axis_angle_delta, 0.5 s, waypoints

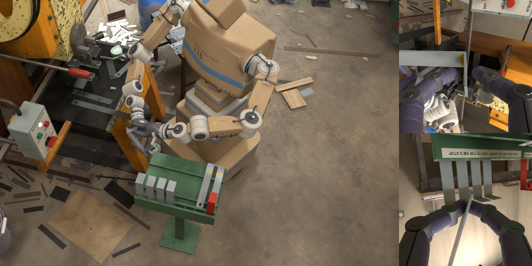R 583 106 137, 49 84 -23, -84 53 12, 0, tips 0 -5 146, 0 8 146. L 609 84 304, 38 -83 -40, 32 -29 90, 18, tips 0 17 146, 0 -17 147. Base. Camera 1111 885 1655, -42 -37 -83, -71 70 5

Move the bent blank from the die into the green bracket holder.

right position: 0.0 0.0 0.0; rotation: -0.54 -0.82 0.18 0.1; thumb: 0.0 2.8 -1.9; index: 0.0 -3.9 -2.8
left position: 0.3 -0.6 -0.3; rotation: -0.13 -0.48 0.87 0.2; gripper: 0.0; thumb: 0.0 -1.0 0.0; index: 0.0 0.9 0.0
